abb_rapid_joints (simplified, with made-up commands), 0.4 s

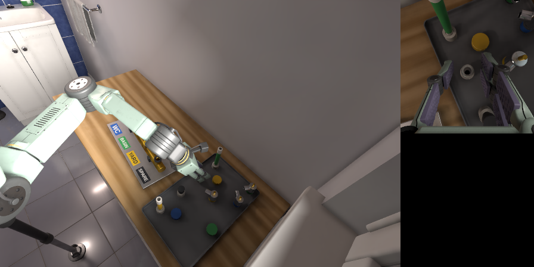R joints -41 95 81 121 109 80 -62, 733 -179 71, 50 -18 -85, -33 -94 0, 43. Torso joints 586. Base. Camera 460 -422 688, 46 47 -75, 78 -62 10
MoveAbsJ [-41.5,94.7,80.6,121.2,109.0,80.1,-62.1], v10, fine, tool0;
g_MoveTo 42.5;
Set_torso [585.6];
Set_base [0.0,0.0,0.0];

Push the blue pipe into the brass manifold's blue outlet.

MoveAbsJ [-41.5,94.4,81.1,121.3,109.5,79.8,-62.2], v20, fine, tool0;
g_MoveTo 2.5;
Set_base [-0.2,0.1,0.0];
